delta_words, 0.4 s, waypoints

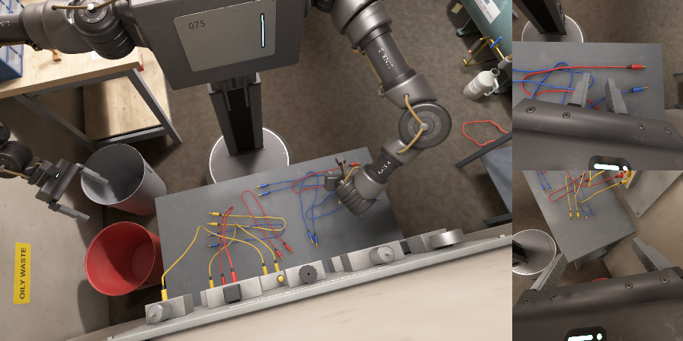R -486 788 202, 67 67 -31, -9 -34 -94, 110. L 238 1005 336, -1 83 55, 100 1 1, 27. Base. Camera 1078, -4 94 33, 100 4 0

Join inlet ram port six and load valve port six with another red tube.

R right 0 tipaway 0 L right 28 down 10 away 22 tipaway 3 cw 32 tipright 1 B500500500
